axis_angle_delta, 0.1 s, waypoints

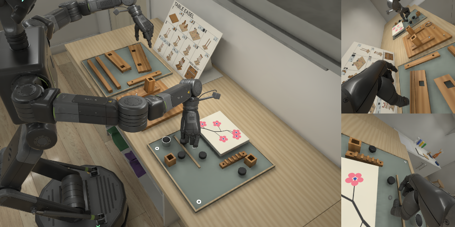R 559 -294 919, 0 0 -100, -26 -97 0, 15, tips 18 26 106, 17 68 107, 6 43 75, -10 40 66, -21 39 60. L 505 343 1013, 0 0 -100, -50 87 0, 56, tips 15 2 124, 15 -95 125, 6 -44 74, -10 -40 66, -22 -39 60. Base. Camera 237 -1059 1887, 20 68 -70, 96 -28 0

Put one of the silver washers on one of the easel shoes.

right position: 0.0 0.0 -4.0; rotation: -0.30 -0.63 0.72 0.2; gripper: 1.4; thumb: 0.0 0.1 -0.1; index: 0.0 0.0 0.1; middle: 0.0 0.0 0.0; ring: 0.0 0.0 0.0; little: 0.0 0.0 0.0
left position: 0.0 -0.1 0.0; rotation: 0.37 0.35 -0.86 0.6; gripper: 5.6; thumb: 0.1 0.0 0.0; index: 0.0 -0.1 0.0; middle: 0.0 0.0 0.1; ring: 0.0 0.0 0.0; little: 0.1 0.0 0.0
base: 0.0 0.0 0.0
